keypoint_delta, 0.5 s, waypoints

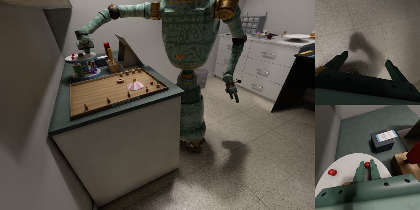R -584 250 1212, -33 65 69, 90 0 43, 16. L 623 692 1060, 33 89 -32, -10 -31 -95, 110. Base. Camera 1233, -4 55 83, 100 6 0

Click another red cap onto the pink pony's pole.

R499486500516502506487501491 L499499500500500500501500500 B500500500
